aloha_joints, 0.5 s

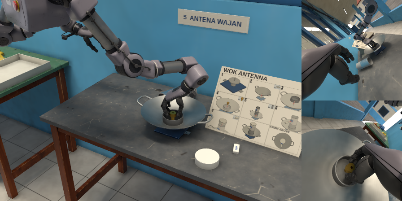R joints 25 13 56 39 -107 -131, 421 -319 865, 0 0 -100, -59 81 0, 35, tips 15 21 124, 23 72 125, 5 72 125, -13 72 121, -33 73 110. L joints -24 32 134 76 -51 -62, 356 172 1069, 39 -38 -84, -27 82 -50, 49, tips 15 -15 124, 23 -79 125, 5 -79 125, -14 -79 122, -35 -80 109. Torso joints 634. Base. Camera -457 -1244 1642, 55 68 -49, 77 -64 -2
[-0.415, 0.556, 2.336, 1.329, -0.894, -1.081, 0.51, 0.015, -0.015, 0.124, 0.023, -0.079, 0.125, 0.005, -0.079, 0.125, -0.014, -0.079, 0.122, -0.035, -0.080, 0.109, 0.430, 0.221, 0.981, 0.684, -1.863, -2.288, 0.37, 0.015, 0.021, 0.124, 0.023, 0.072, 0.125, 0.005, 0.072, 0.125, -0.013, 0.072, 0.121, -0.033, 0.073, 0.110, 0.634, 0.000, 0.000, 0.000]

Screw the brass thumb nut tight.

[-0.415, 0.556, 2.336, 1.329, -0.894, -1.081, 0.52, 0.015, -0.014, 0.124, 0.023, -0.079, 0.125, 0.005, -0.079, 0.125, -0.014, -0.080, 0.122, -0.035, -0.080, 0.109, 0.428, 0.222, 0.985, 0.687, -1.861, -2.271, 0.25, 0.015, 0.028, 0.124, 0.023, 0.067, 0.125, 0.005, 0.066, 0.125, -0.013, 0.066, 0.121, -0.032, 0.068, 0.110, 0.634, 0.000, 0.000, 0.000]
